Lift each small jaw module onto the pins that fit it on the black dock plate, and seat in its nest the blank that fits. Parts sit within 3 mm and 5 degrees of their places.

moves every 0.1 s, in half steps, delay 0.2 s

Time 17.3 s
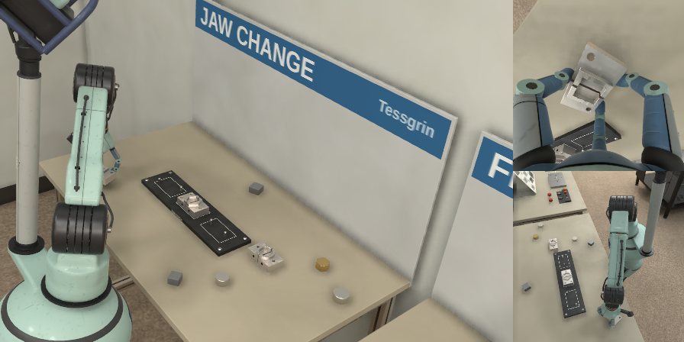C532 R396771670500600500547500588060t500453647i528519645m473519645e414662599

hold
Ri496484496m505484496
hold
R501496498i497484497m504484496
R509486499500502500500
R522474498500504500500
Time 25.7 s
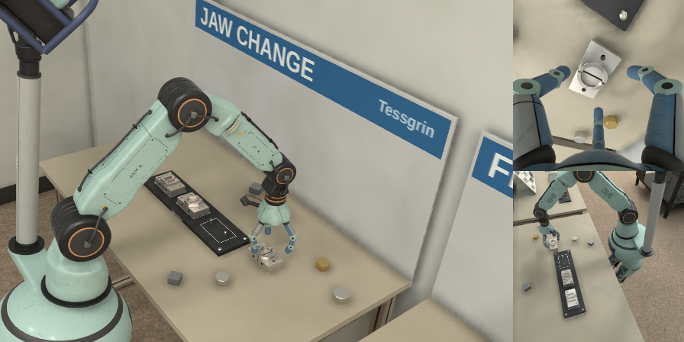C532 R535770584499600500580500559092t500446646i547527646m453527646e476651555

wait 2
R497514501
R497530503498502499500
R499540502
R501540503501500498500t500504500i495497500m506497500
R500532500t500510500i489494500m511494500
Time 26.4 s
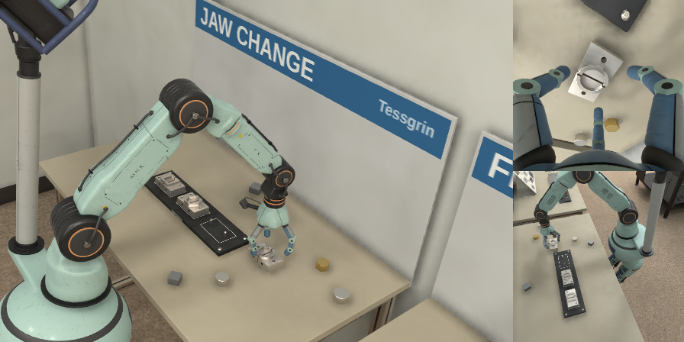C532 R535775585500600500581501559092t500446646i547527646m453527646e478654557

R500516500t500510500i489494500m511494500
R500506500t500512500i490494500m510494500
Rt500500501
Rt500506499i494495499m506495499
Rt500513497i487491496m513490496
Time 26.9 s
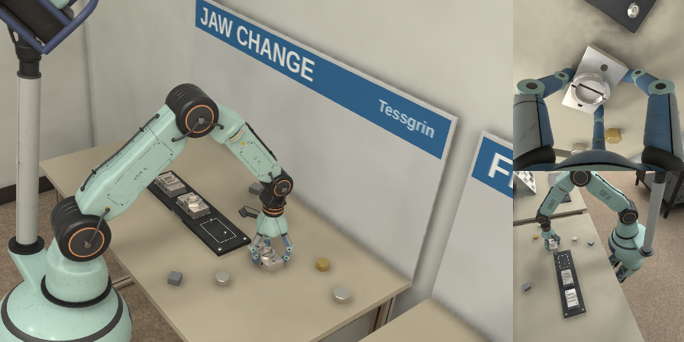C532 R535780585500600500581500559072t500454647i537522647m463523647e480656558

Rt500520495i482488494m518487494
Ri485488495m516487495
R500498500t500522495i487486495m514485495
R500486500t500521496i491485496m510485496
R500472500i492485496m509484496
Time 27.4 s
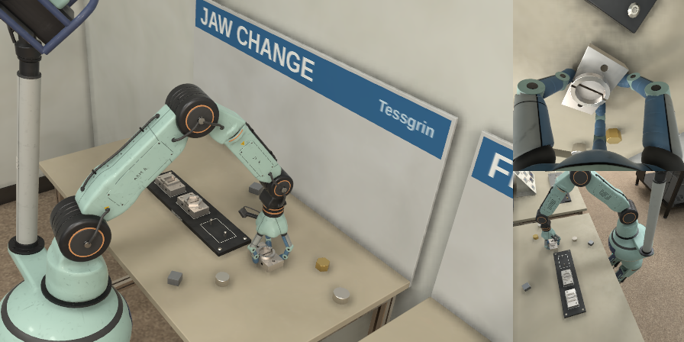C532 R535780585500600500581500559061t500455646i528521645m472521645e480656558

R500460500
R500454500i493484497m507484496
R500466500
R500482500i494484496m506483496
hold
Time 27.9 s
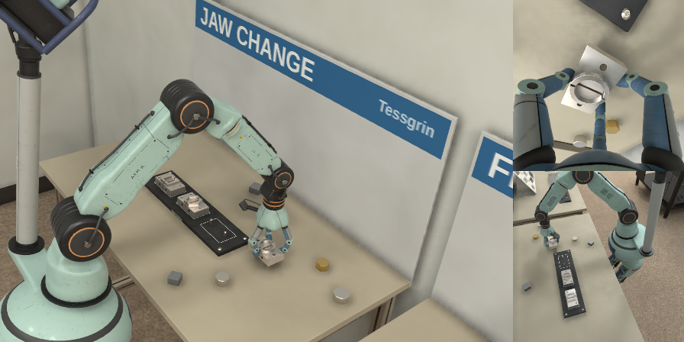C532 R535772585501600500581499559060t500453647i528519645m473520645e476651556

hold
Ri496484496m505484496
hold
R497496501
R488486508t500523495i497484497m504484497
R474478518
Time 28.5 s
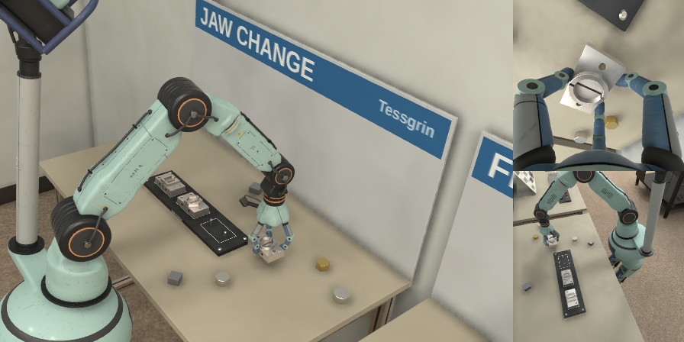C532 R535771585500600500581500559060t500452647i528518645m472518645e476651556

R449478538499498502500
R425484555
R413490565500498500500
R411496564500496500500
R413500565
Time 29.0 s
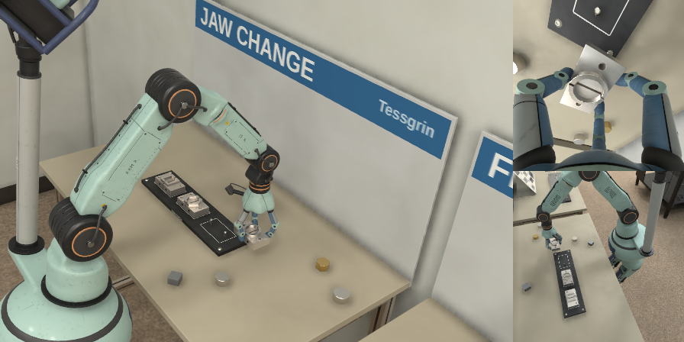C532 R519767596501600500580500560060t500452647i528518646m472518646e467646559

R417504560501498503500
R434508549
R455512532
R477514515
R494510504
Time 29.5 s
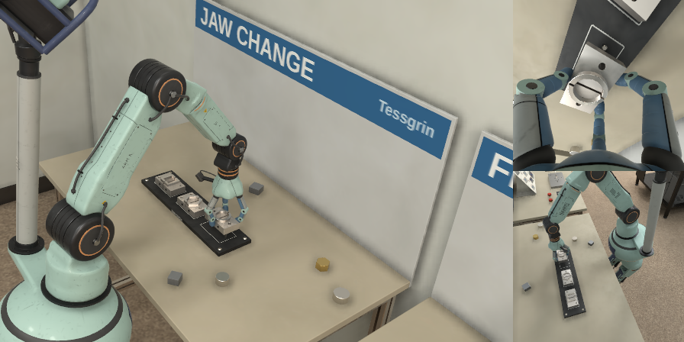C532 R500769611500600500579500561060t500452647i528518646m472518646e459645565

R499504502
R500500500
hold
hold
hold
R500500500
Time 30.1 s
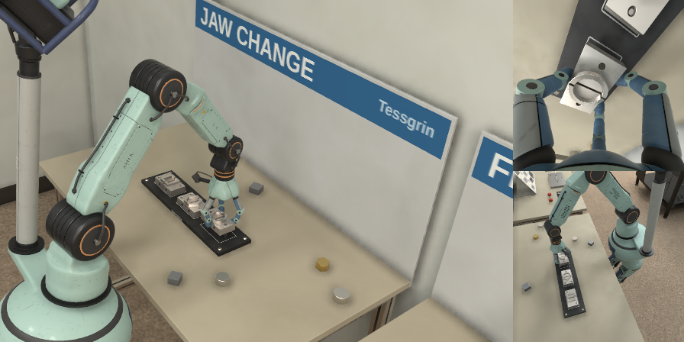C532 R499770611500600500579500561060t500452647i528518646m472518646e460645566

R502504501499498502500
R502504501
R500504500
R500504500
R500506500
R500506500
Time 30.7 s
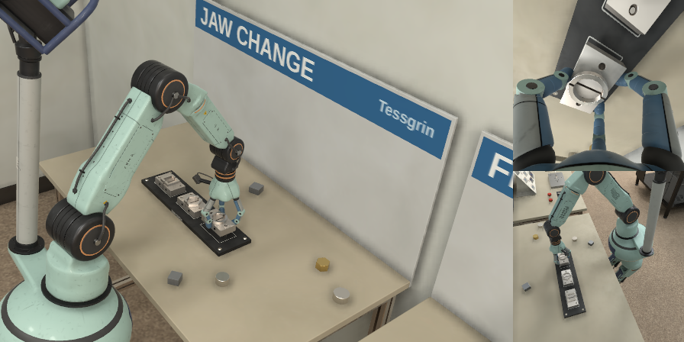C532 R500772611499600500579501562060t500452647i528518646m472518646e461646566

R500506500
hold
hold
hold
R498504499
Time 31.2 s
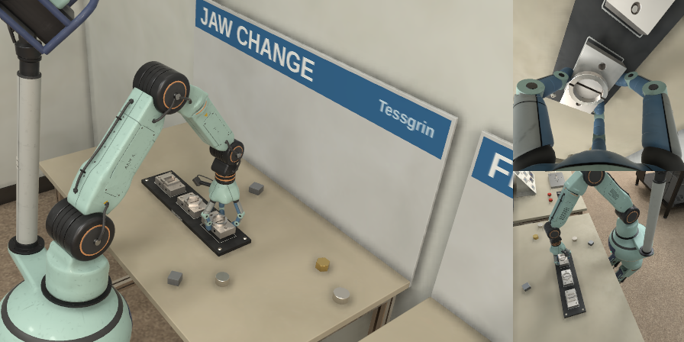C532 R500774612499600500579501562060t500452647i528518646m472518646e461647567

R498510499
R500512500
R500510500
R500506500
R500502500
hold
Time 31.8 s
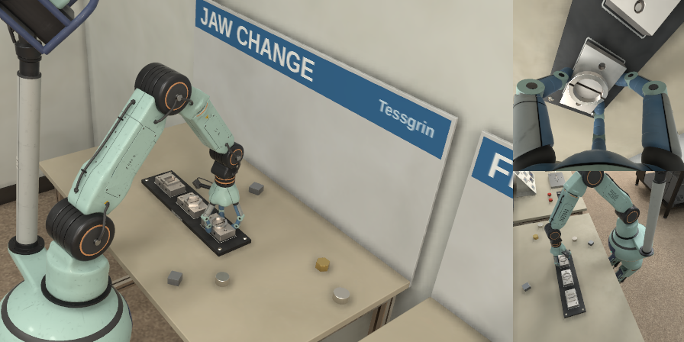C532 R500776612499600500579501562060t500452647i528518646m472518646e462648568

hold
R500500500t500512498i497495499m503495499
Rt500501500i500500501m501500500
R498498499t500498500i502501500m498501500
Rt500496500i504501500m496501500
R500500500t500490500i516507500m484507500
Rt500488500i521509500m479509500
Rt500494500
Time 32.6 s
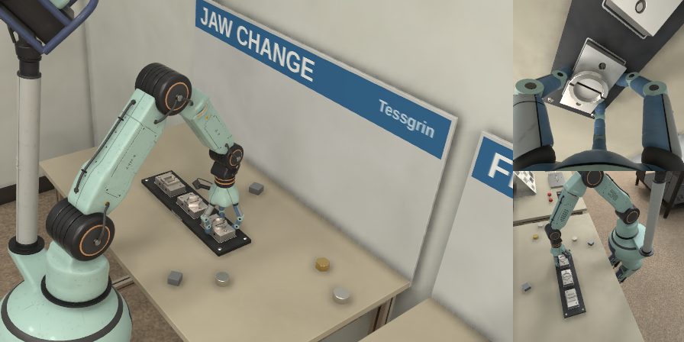C532 R499776612499600500579501562066t500448647i530520646m470520646e462648568

R500498500t500503499i508504500m492503500
R500484500t500507499i501500500m499500500
R500468496
R500456472t500502500
R503452443t500504500i496498500m505497500
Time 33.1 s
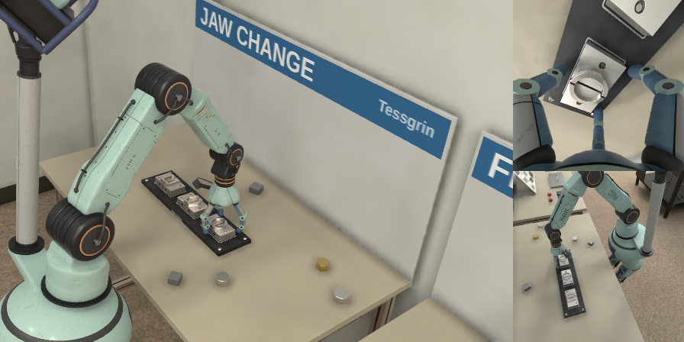C532 R500774612499600500579501562094t500445646i548528646m452528646e461647567

R506464419t500511500i489494500m511494500
R508482402498502499500m511494500
R507494398t500512500i490494500m511494500
R505500397t500511500i490494500m510494500
R506500395t500501500i498499500m501499500
